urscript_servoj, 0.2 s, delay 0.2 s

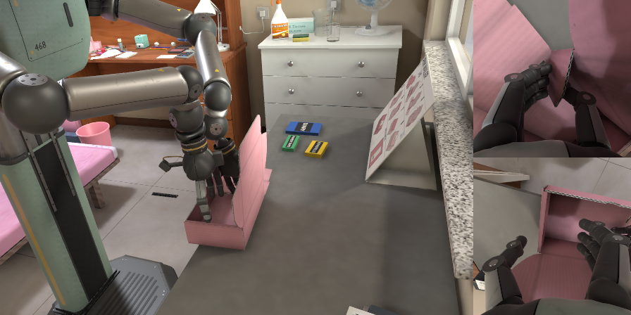R joints 72 22 -89 84 -81 -22 42, 552 -96 875, 11 -3 -99, -31 95 -7, 85, tips 0 -52 145, 23 50 147, 0 50 147, -23 51 147. L joints 69 18 -104 78 -54 -33 -77, 586 75 782, 34 1 -94, 72 -65 25, 0, tips 0 5 143, 23 -8 146, 0 -11 145, -23 -12 141. Torso joints 813. Base. Camera 936 -778 1439, -35 80 -49, 93 35 -10
servoj([1.2628, 0.3769, -1.5544, 1.4659, -1.4130, -0.3885, 0.7362]) # right
rq_move(83) # right
set_thumb([0.000, -0.052, 0.145]) # right
set_index([0.023, 0.050, 0.147]) # right
set_middle([0.000, 0.050, 0.147]) # right
set_ring([-0.023, 0.051, 0.147]) # right
servoj([1.1960, 0.3149, -1.8117, 1.3547, -0.9462, -0.5681, -1.3369]) # left
rq_move(255) # left
set_thumb([0.000, 0.005, 0.143]) # left
set_index([0.023, -0.008, 0.146]) # left
set_middle([0.000, -0.011, 0.145]) # left
set_ring([-0.023, -0.012, 0.141]) # left
set_torso([0.813])
set_base([0.000, 0.000, 0.0000])

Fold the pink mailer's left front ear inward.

servoj([1.2816, 0.2546, -1.7248, 1.1803, -1.2768, -0.2032, 0.8295]) # right
rq_move(82) # right
set_index([0.023, 0.051, 0.147]) # right
set_middle([0.000, 0.051, 0.147]) # right
set_ring([-0.023, 0.050, 0.146]) # right
servoj([1.1810, 0.3045, -1.8244, 1.3318, -0.9209, -0.5694, -1.3527]) # left
set_thumb([0.000, -0.017, 0.129]) # left
set_index([0.023, 0.005, 0.140]) # left
set_middle([0.000, 0.000, 0.141]) # left
set_ring([-0.023, -0.013, 0.144]) # left
set_base([0.000, 0.000, 0.0005])
